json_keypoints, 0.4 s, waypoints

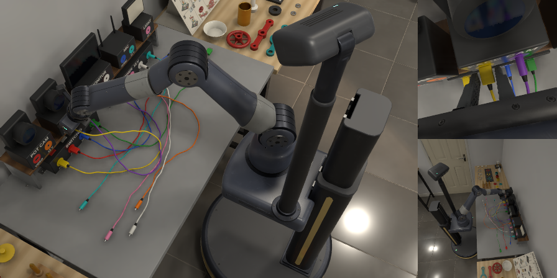R 670 250 154, 50 1 -87, 1 -100 0, 28. Base. Camera -123 783 1320, 26 -50 -83, -88 -47 0
{"arm": {"points": [610.0, 249.3, 258.2, 669.3, 274.1, 154.1, 669.8, 226.3, 153.9]}, "base": [0.0, 0.0, 0.000]}

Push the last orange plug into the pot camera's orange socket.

{"arm": {"points": [566.8, 249.2, 285.7, 623.5, 276.4, 181.6, 628.2, 236.8, 181.4]}, "base": [-0.4, 0.0, 0.000]}
